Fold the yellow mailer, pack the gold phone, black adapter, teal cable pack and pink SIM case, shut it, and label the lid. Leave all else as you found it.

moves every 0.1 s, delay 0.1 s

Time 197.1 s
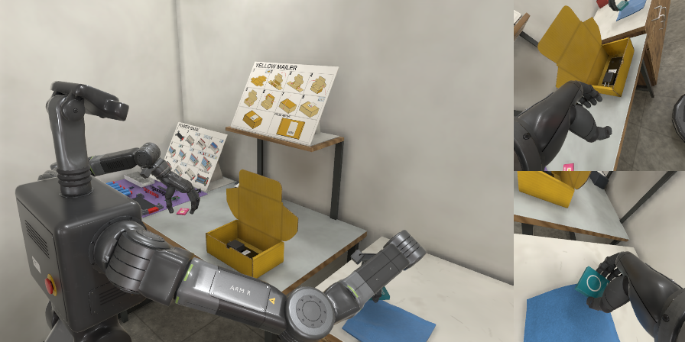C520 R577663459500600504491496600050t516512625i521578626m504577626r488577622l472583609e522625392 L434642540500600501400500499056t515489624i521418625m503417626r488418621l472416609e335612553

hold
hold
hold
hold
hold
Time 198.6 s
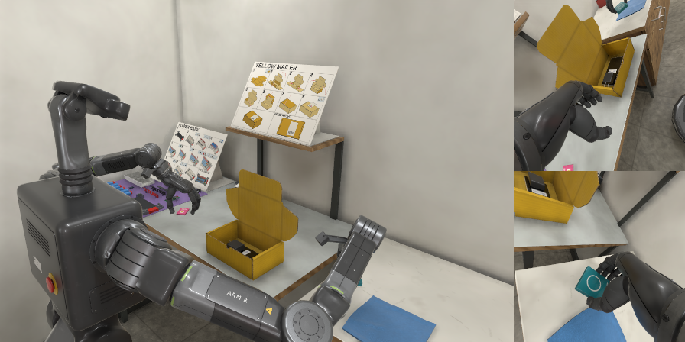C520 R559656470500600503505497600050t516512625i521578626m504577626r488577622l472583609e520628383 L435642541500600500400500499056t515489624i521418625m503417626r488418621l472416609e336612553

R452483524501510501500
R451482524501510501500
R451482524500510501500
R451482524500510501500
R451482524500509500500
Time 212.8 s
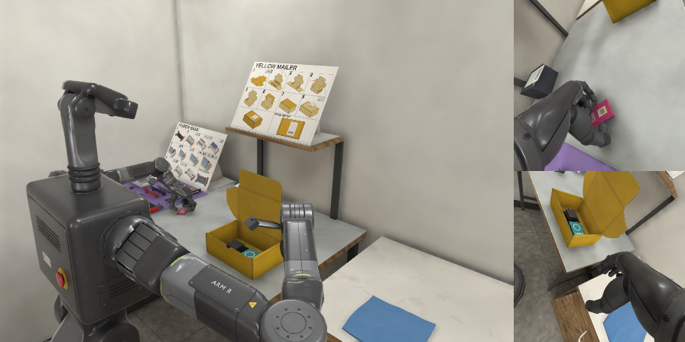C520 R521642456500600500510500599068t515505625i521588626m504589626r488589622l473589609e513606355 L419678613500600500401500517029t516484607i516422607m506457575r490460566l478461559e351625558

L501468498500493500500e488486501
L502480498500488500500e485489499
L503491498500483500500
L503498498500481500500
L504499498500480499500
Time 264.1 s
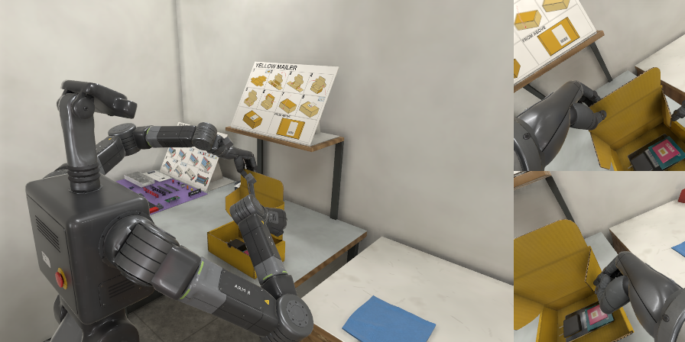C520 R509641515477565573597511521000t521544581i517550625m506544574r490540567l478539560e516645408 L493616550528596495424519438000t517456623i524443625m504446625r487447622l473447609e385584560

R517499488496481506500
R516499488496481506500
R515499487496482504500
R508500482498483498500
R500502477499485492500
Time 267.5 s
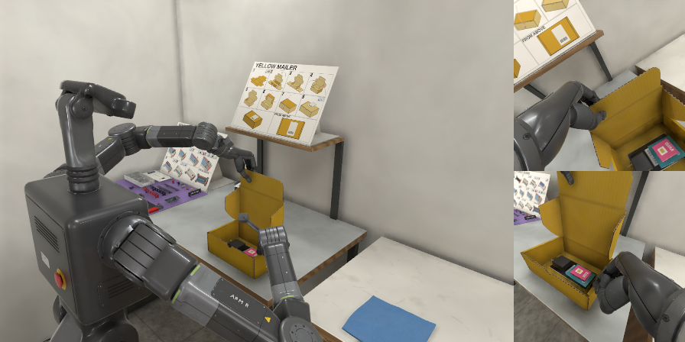C520 R503658499464585539552483584000t521544581i518545623m506544574r490540567l478539560e516639383 L493616549527596496425519437000t517457623i521443626m504445625r487446622l473447609e386584560

L504489498510497506500t500499499i499500499m500500499r501500500
L502489498511497506500t498503501i501504500m500502500r500503500l500501500
R498515498i499505502 L502492499508498505500i501505500m500505500r500502499l499500500
L502495500506499504500m500504501r500501499
Ri499506502 Lt500499500m500499500r500501499
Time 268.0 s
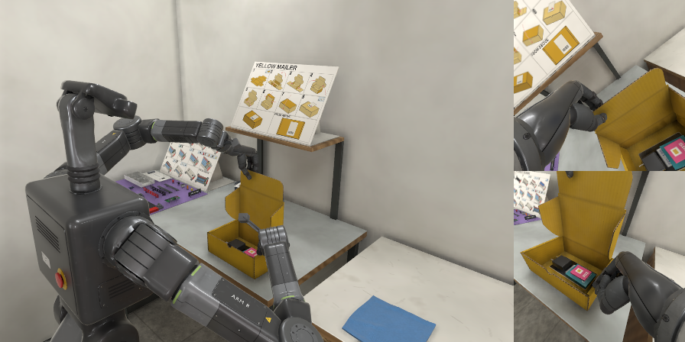C520 R503658499464585539552484584000t521544580i518544623m506544574r490540567l478539560e516639383 L494612549518598511426521436002t515462624i521445626m504446625r487447622l473446609e393577556

Ri498507502 L502500502502500500500t502483494i499507497m500501498r500501499l501501500
Ri498509503 L504502506505500494500t504469486i499514494m500506496r500503499
Ri498508502 L507503508509500489500t505462479i498519490m500509495r501504498l501502499
Ri499507502 L507504508512500486500t504465480r501505498
L505505505512500485500t504465480i497520490m501510495
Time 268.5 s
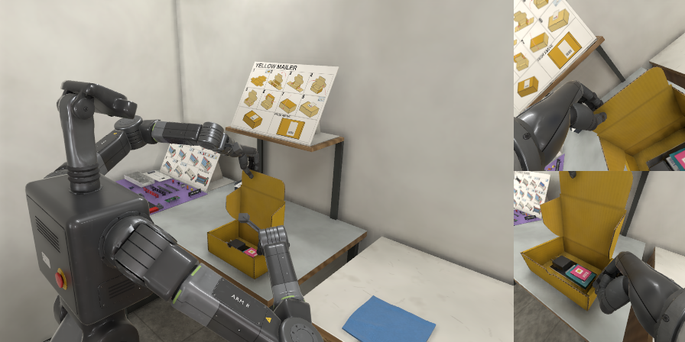C520 R503658499464585539552484584000t521544581i518545623m506544574r490540567l478539560e516639383 L496612551523595520427531438000t516459624i522447625m504447625r487447621l473446609e393577556

Ri498508503 L502505502513500484500e494512505
Ri498509503e499501499 L500506501513499484500i496521490e496513505
L498506499512499484500e497516505
L497507497512499484500e498519504
Ri498509502 L496508496512500484500e499522504
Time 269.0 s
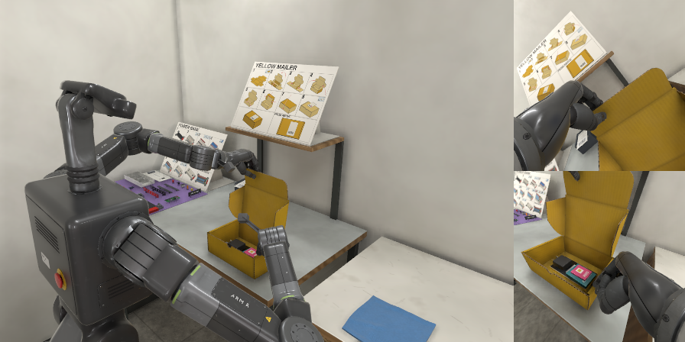C520 R503658499464585539552484584000t521544580i518546624m506544574r490540567l478539560e517638383 L497613552546580540439561449000t516459624i522446626m505447625r488447622l472444609e390583559

L495508496512500484500e502522502
Ri498510502 L494509495512499483500e503524502
L494510494512499484500e505523501
L493512493511500485500
Ri497511503 L492514492508500488500
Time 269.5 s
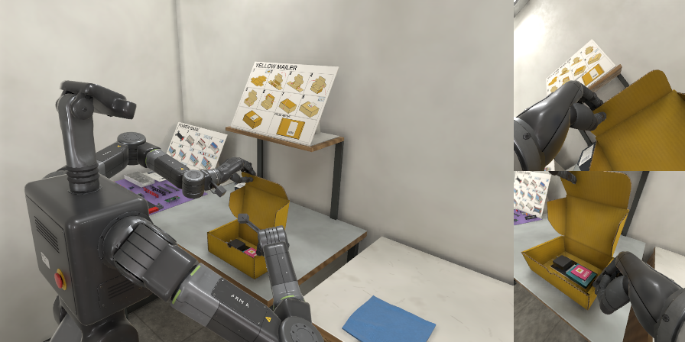C520 R503658499464585539551483584000t521544580i518546624m506544574r490540567l478539560e517638383 L494615549563555555458584465000t515459624i522446626m505447625r487447622l472444609e390593560

L491517492504500492500t504466481r501507497l502505499
L492518492502500495500
Ri497512503 L495521495502500496500
L497523497502500496500e506516497
Ri497512503 L499526499503500494500e508518496
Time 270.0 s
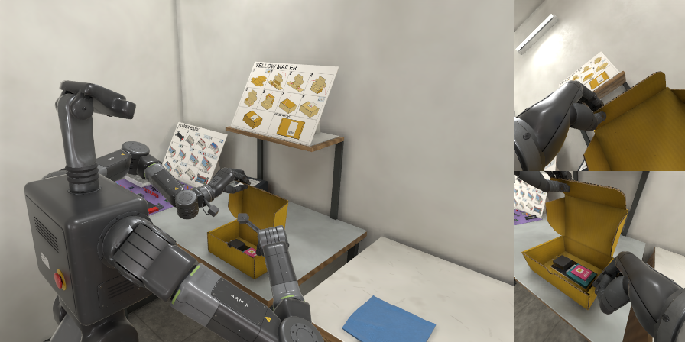C520 R503658499464585539551483584000t521544581i517546624m506544574r490540567l478539560e517638383 L489620544570540560469592475000t515459623i521447625m505447625r488448621l473447609e392602560

L499525500504500493500t503473487i498515493m500507496r501504498
Ri497513503 L499524500503500496500t501490496i499505498m500502499r500501500l500499500
L499520500t500499499i501499500m500500501r500499500
L499519500498500502500t501500499i501498500m500499500r500498500l499497500
Ri497514503 L499518500496500504500t500498500i501500500m500501500r500500499l499499500
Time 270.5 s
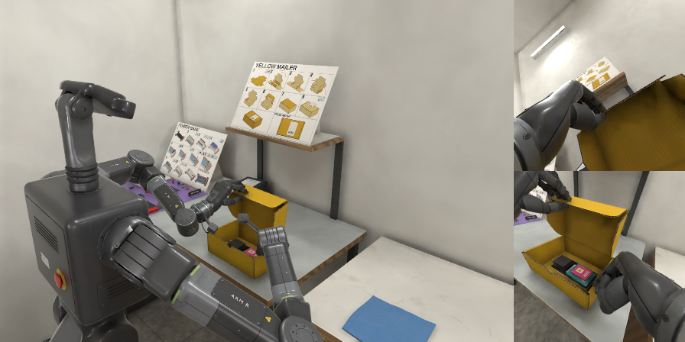C520 R503658499464585539551484584000t521544580i517546624m506544574r490540567l478539560e517638383 L488628543573529562478596482001t515461624i521445626m504445625r487447621l474448608e394609559

L500516501495500505500t500498499i500501499r500501499l500498500
L500514501495500506500t500499499i500499499m501502499r500499499l500496500e500500500
Ri497515503 L500514501494500507500t501505498i500491499m501496498r500494499l499491501e499498501
L500513501492500509500t501499499i500496500m500503497r501495500l499494501e498497501
L501511502492500509500t500505500i500493500m499500497r500491500l500492500
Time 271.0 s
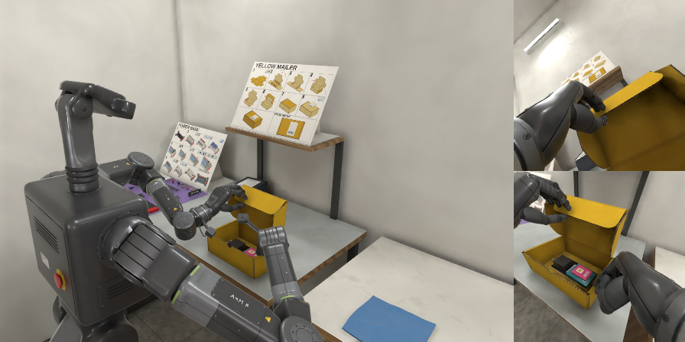C520 R503658499464585539551484584000t521544580i517547624m506544574r490540567l478539560e517638383 L487634542571537560472593476014t515467624i521440625m505435627r487442621l473442609e394610559

L502510503492499509500t500509500i500492500m499495497r500489500l500491500
Ri497516504 L502509504493499509500t500511501i500491500m500491498r500490500l500490500
L503507504493500509500t500507500m500493499l499491500
L504506505493500508500i499498500
L505506506494500506500t500501500l500497500
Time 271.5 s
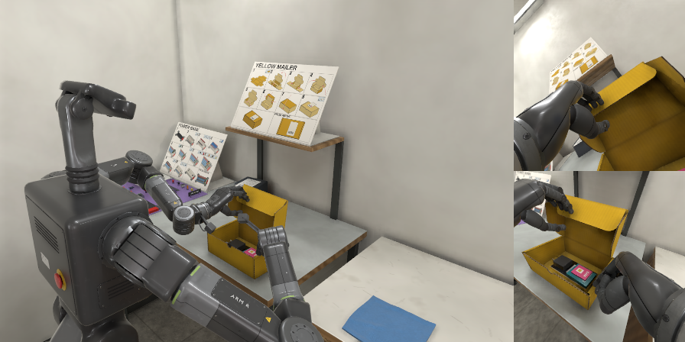C520 R503658499464585539551483584000t521544581i517547624m506544574r490540567l478539560e517638383 L487639542564553555459585466036t515477624i522427626m504425624r488428621l473428609e392609559

Ri497514503 L504505505496500504500
L502502503t500505500i500498499m500498501r500496500l500496500
Ri496515503 L496493498498500503500t500507500i500495500m500496502r500493500l500493500e499490501
Ri496516504 L490483492497500504500i500494500m500496502e497483502
Ri496517504 L487476488496500505500i500497500m500496501
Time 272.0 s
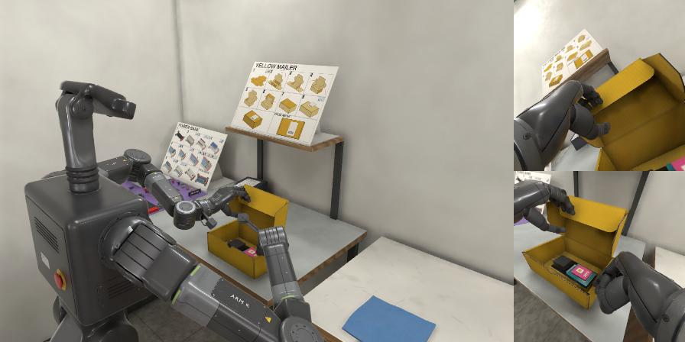C520 R503658499464585539551484584000t521544580i517546624m506544574r490540567l478539560e517638383 L487639542561561551454580461043t515482624i521424625m504423624r488424621l472421609e391607560

L487473489495500506500
Ri497514503 L493468494492500510500
L498462500490499513500e493464501
Ri496516504 L503462503488500515500m500501500e493460499
Ri496517504 L504469504487500515500
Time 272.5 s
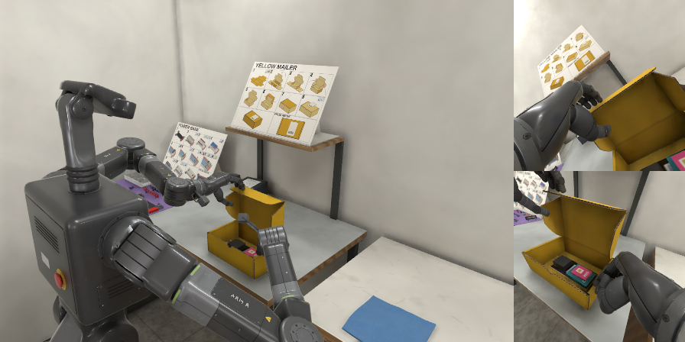C520 R503658499464585539551484584000t521544581i517548624m506544574r490540567l478539560e517638383 L481624537551574544444568452050t515485624i521421625m504419625r488421621l473418609e388595561

L506479505487500515500
Ri496515504 L507487507487500515500
L508491508487500515500
Ri497513504 L508493508487500515500
Ri497512503 L508495508487500515500
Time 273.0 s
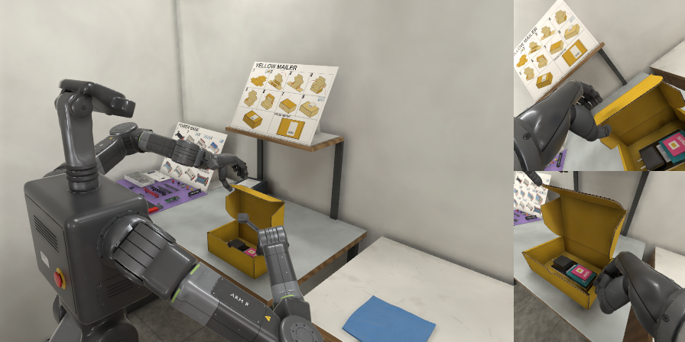C520 R503658499464585539551484584000t521544581i517548624m506544574r490540567l478539560e517638383 L483614538530592525430539440050t515486624i521421625m504420625r488421621l473418609e388583559

Ri497512503 L508494508487500515500
Ri497511503 L509495508488500515500e513490493
Ri497510503 L512496508488500515500l500501500e518491491
Ri497511503 L517499509487498515500t500499500i500501500m500501500r500501500e523493489
Ri498508502 L522501510487497514500e531497486
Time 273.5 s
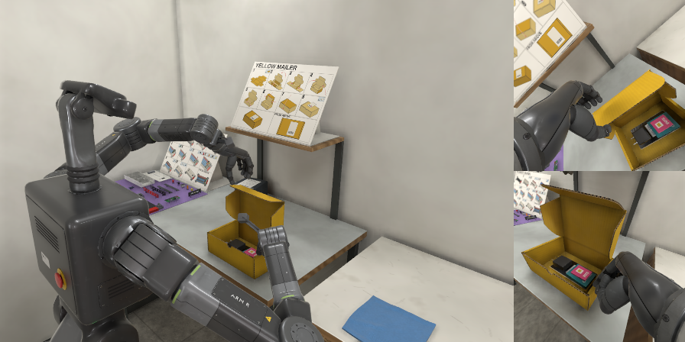C520 R503658499464585539551483584000t521544581i517546624m506544574r490540567l478539560e517638383 L486612541504600504424506435050t515486624i521421625m504420625r488421621l473418609e394578556

Ri498510502 L526505512487496514500
Ri497511502 L528508512487496514500
L529508512488496513500
L528507511489496512500
Ri497512503 L519505508492497508500
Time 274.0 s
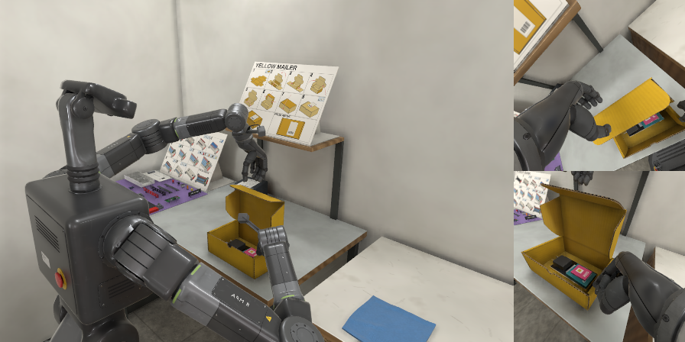C520 R503658499464585539551484584000t521544580i518545624m506544574r490540567l478539560e517638383 L497614545480596480431472433048t515485624i521421625m504421625r488421621l473419609e413578547

hold
Ri497513503
hold
hold
Ri497514503
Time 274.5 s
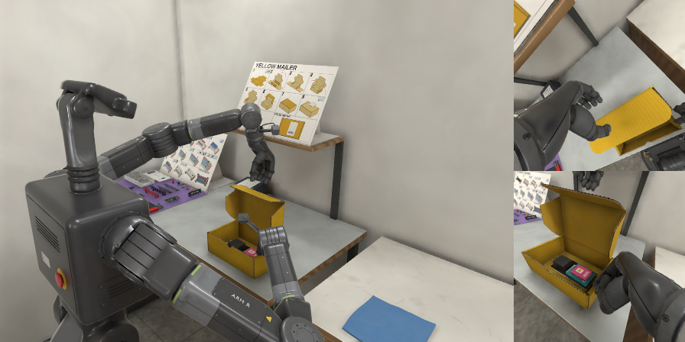C520 R503658499464585539551484584000t521544580i518545624m506544574r490540567l478539560e517638383 L501615546474593473435463434048t515485624i521421625m504421625r488421621l473419609e421579540

hold
L501501503
Ri497515503 L501501504
hold
L501501502
Ri497516504
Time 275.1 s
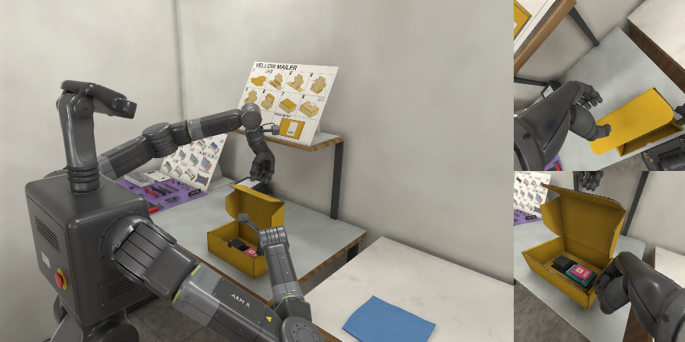C520 R503658499464585539551484584000t521544580i518546624m506544574r490540567l478539560e517638383 L501615546474593473435463434048t515485624i521421625m504421625r488421621l473419609e421579540

hold
Ri496516504 L500501502
Ri496516504 L499507500
L497513499
Ri497515503 L496518498
L495517497r500501500l500501500
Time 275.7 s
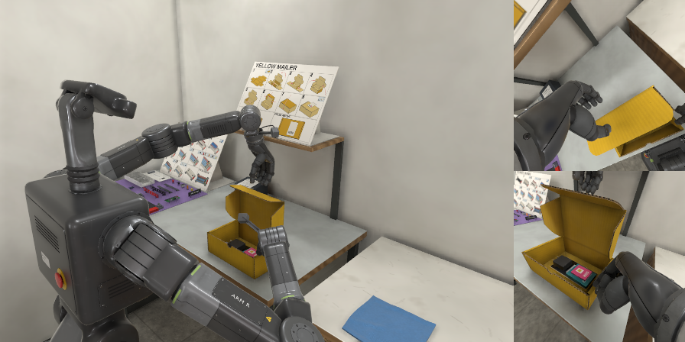C520 R503658499464585539551484584000t521544581i517547624m506544574r490540567l478539560e517638383 L501617546474593473435463434048t515485624i521421625m504421625r488421621l473419609e420581541

Ri496517503 L492514493500499501500t500495500i500502500m500501500
L490509490499499501500t500498500m500502500r500502500l500502500
L488507488499500501500t500496500i500502500e489501510
Ri496518504 L487507487t501490499i500505500m500503500r500502500l500502500e489499508
L487507487499500501500t501484497i500508499m500505499
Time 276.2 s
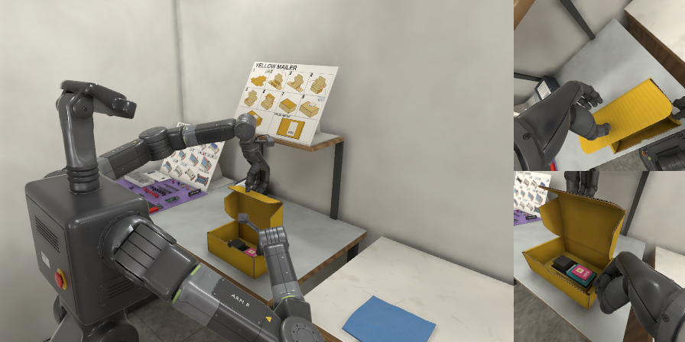C520 R503658499464585539551484584000t521544580i517547624m506544574r490540567l478539560e517638383 L496623541474593473436462433044t515482624i521423625m504423625r488423621l473421609e416583546

L488507488t501486497i500508499
Ri496516504 L490509490t500496499i500503500m500502500
Ri496517504 L491510491500500500500t499508501i500498500m500499500
Ri496519504 L492511492t499517503i500491501m500494501r500496500l500496500
Ri496520504 L492512492501500499500t499512502i500496500m500498500r500501500l500501500
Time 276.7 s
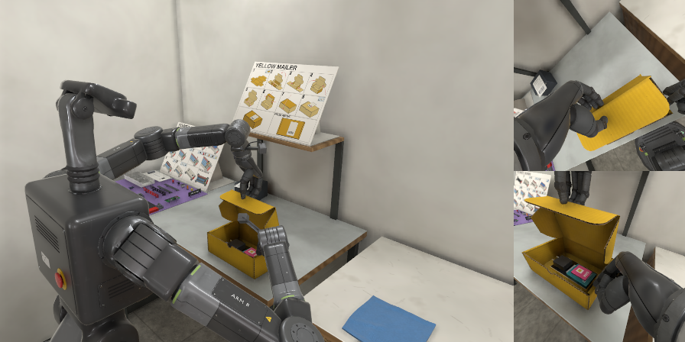C520 R503658499464585539551484584000t521544581i517547624m506544574r490540567l478539560e517638383 L490627534474592473436462433027t516470622i521429625m504427625r488424621l473422609e411584550

Ri496518504 L492512493502501497500t500512501i500493500m500494500r500496500l500496500
Ri496517503 L492513494504501496500t500503500i500497500m500498500r500499500l500499500
Ri496516503 L493513494504500496500t500507500i500491500m500492500r500493500l500495500
Ri496519503 L493514494505500496500t500503500i500495501m500496501r500497500l500498500
Ri496516504 L494514494507500494500t500506500i500493500m500494500r500496500l500496500
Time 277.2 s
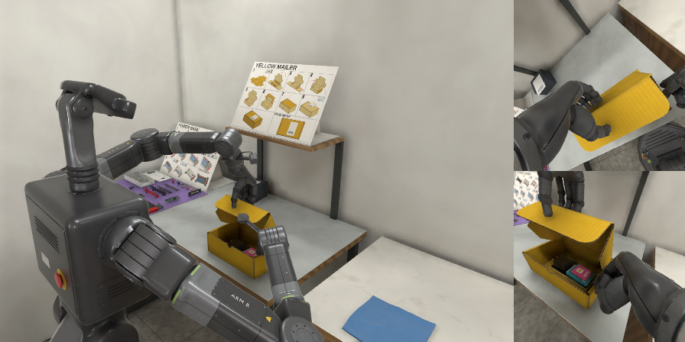C520 R503658499464585539551484584000t521544581i517548624m506544574r490540567l478539560e517638383 L486633530479595478433469432052t515486624i521419625m504419625r488420621l473418609e406587553

Ri497514504 L493515494509500491500r500497500l500497500
Ri497512504 L493516494510500490500t500504500i500499500e489502506
Ri497510503 L493516495510500490500t501500500i500502500m500499500r500500501l500501500e492501504
Ri498509503 L496514496510500490500t500494500m500501500r500503500l500503500
Ri498507503 L498512498509500490500t500490500i500503500m500502500
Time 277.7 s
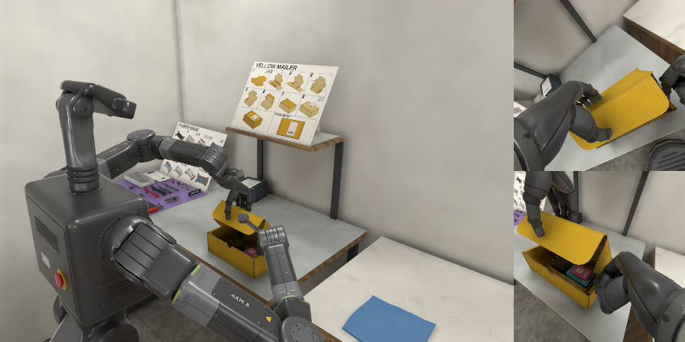C520 R503658499464585539551484584000t521544581i517548623m506544574r490540567l478539560e517638383 L483640527493599493430490429064t515492624i521413625m504413625r488415622l473414609e402588555

Ri498506503 L499511499509500491500
Ri498505502 L499511500508500492500i500503500m500503500l500501500
Ri498507502 L500510500507500493500t500494499i500504500m500504500r500502500l500502500
Ri499505501 L500509501506499494500i500504500m500504500
Ri498506502 L500508501505499495500t500494499i500504500r500502500l500502500
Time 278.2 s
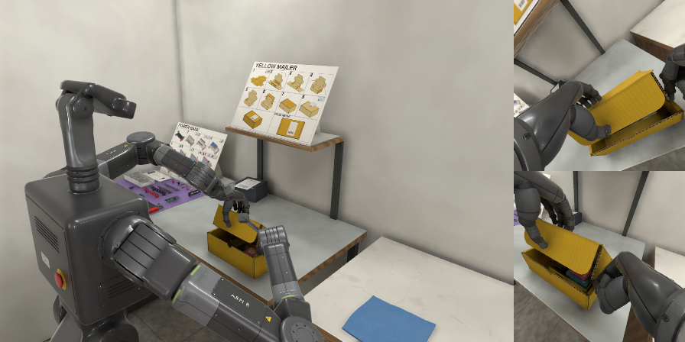C520 R503658499464585539552483584000t521544581i517546624m506544574r490540567l478539560e517638383 L482644526508599508430512429054t515486624i521416625m504416625r488418621l473417609e401591556

Ri499503501 L501508502505500495500r500502500
Ri498506502 L501507502505500495500
Ri499501501 L500509501506500495500t501495500r500502500
Ri499504502 L498512499508500493500t501494500i500503500m500503500l500503500e505507498
Ri500499500 L497515498510500491500e507510497
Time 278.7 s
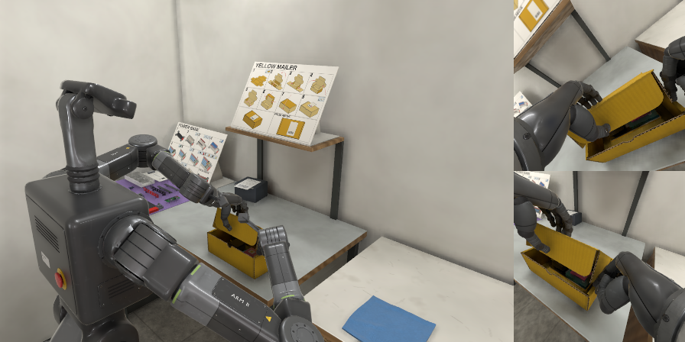C520 R503658499464585539552483584000t521544581i518546623m506544574r490540567l478539560e517638383 L482647526518597518433526431049t515483624i521419625m504418625r488421621l473419609e402593556

Ri500499499 L498511499507499493500t501495500i500504500m500503500r500502500e506508498
Lt500495500m500503500l500501500
Ri500499499
Ri499500500 Lm500501500
L501502502
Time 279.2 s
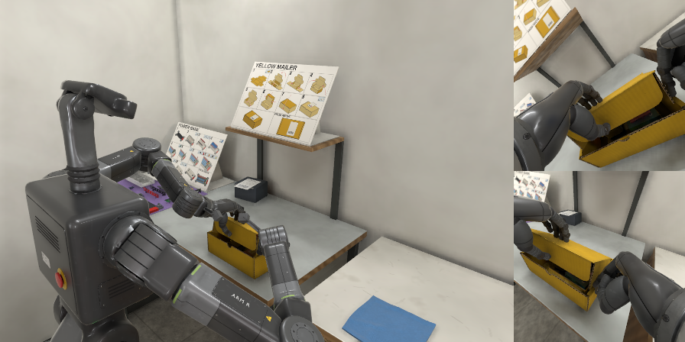C520 R503658499464585539552483584000t521544581i518545623m506544574r490540567l478539560e517638383 L481650525527592527436538434046t515482624i521421625m504421625r488423621l473422609e404596555

Ri500499500 L501503501500500500500t500497499i500501500
Ri500498499 L499508500504500497500t500499500i500501500
Ri500497499 L497514498507500494500t500501500i500499500m500499500r500499500
Ri500496499 L497513498502500499500t500501500l500498500
R498513498 L498507499494500506500l500499500
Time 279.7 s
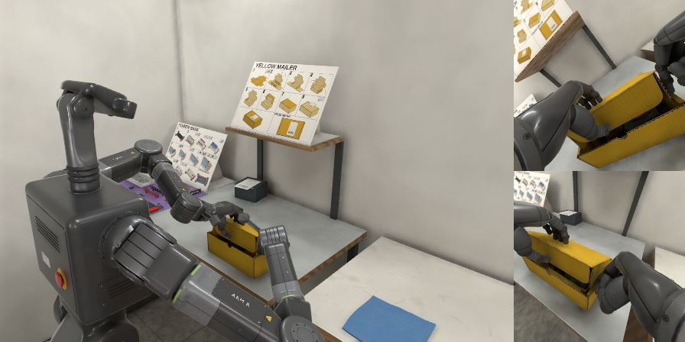C520 R503658499464585539552483584000t521544581i518544623m506544574r490540567l478539560e517638383 L480652524531590532437544436048t514484625i521421625m504420625r488423621l473422609e405598555

R498500497i501494497 L499503500488499512500t500499500i500499500m500499500r500499500l500498500e494493503
R500485496497498500500i501495497 L499502499487499513500t500501500i500497500m500498500r500496500l500497500
R503475494499494496500 L498503499489500511500t501506500i500494500m500495500r500493500l500495500
R508474491500489493500i499507503 L496504498491500509500t501504500i500495500m500496501r500496500
R509483489499486491500i498509504 L495506497492500508500t501505500i500494500m500494501r500495500l500496500
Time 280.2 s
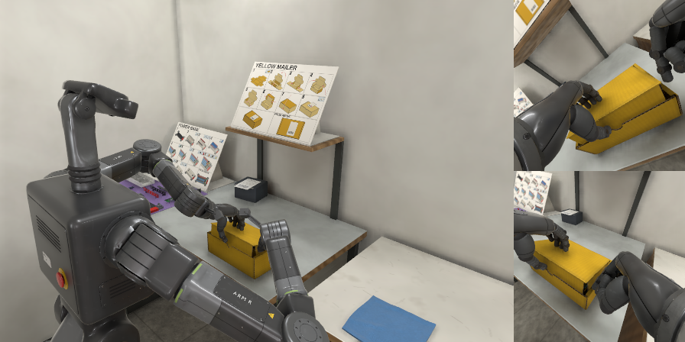C520 R504654498464586535549485586000t521544581i519538620m506544574r490540567l478539560e518635383 L479655523517597518432524430057t514488625i521416625m504416624r488418621l473418609e403597556

R510489488499485491500 L496506497492500507500i500497500m500495501
R509493488499485491500 L497508498495500505500i500501501m500496501
R510493488500485490500i500501501 L498508499l500499500
R509493489500485490500 L498507499i500502500m500499501l500499500
R509493489500486491500 L498503500l500498500
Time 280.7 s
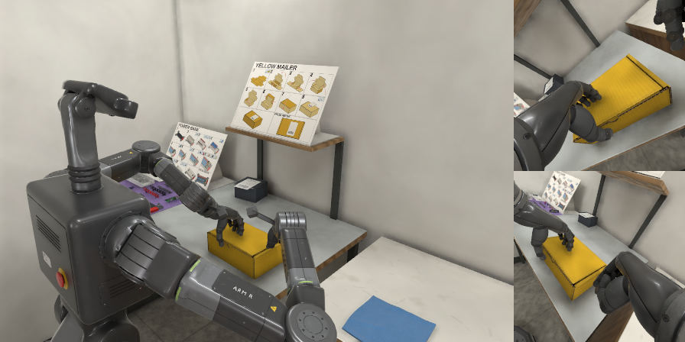C520 R510648491471592526523480595000t521544581i517548624m506544574r490540567l478539560e521627380 L477658521507599508431511429067t515493625i521413626m504409625r488413621l473414609e402598556

R506495493499490494500 L499492501m500501500e499493501
L499481501t500498500i500502500r500503500l500502500e498487501
L497472498t500493500i500507500m500507499r500508500l500509500e497483501
L494468495t500489500i500512500m500512500r500511500l499510500e497481500
L491467492t500490500i500505500m500512500r500505500l499503500e497480500
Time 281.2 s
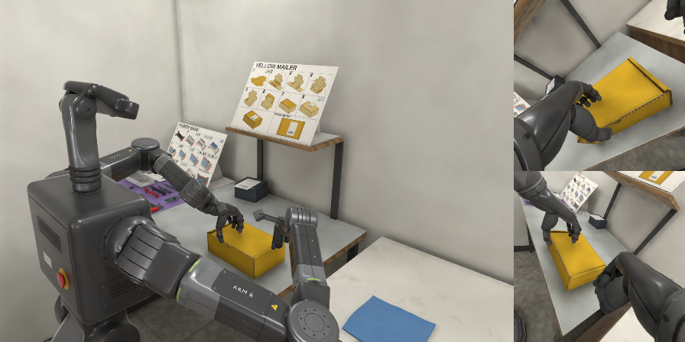C520 R513646488476594522507479598000t521544581i517548624m506544574r490540567l478539560e521625379 L477653521507599508431511429062t515491625i521416625m504411626r488417621l473416610e402595556

L489466491t500497500i500505500m500510500r500504500l500503500
L492476493t500497500
Li500503500m500501500
Lt500489498i500507499m500502499
Lt500499500i501500500m500501500
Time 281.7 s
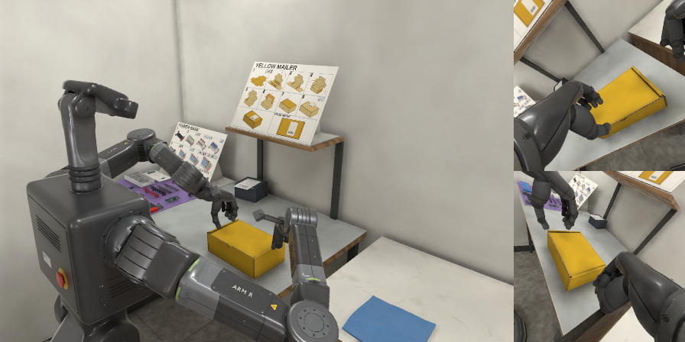C520 R513647488476594522508479598000t521544581i517548624m506544574r490540567l478539560e521625379 L474640517507599508431511429041t515482625i521425625m504424625r488424621l473423609e401588556

Li500499500
L498499500
Li500499500
R497498499
hold
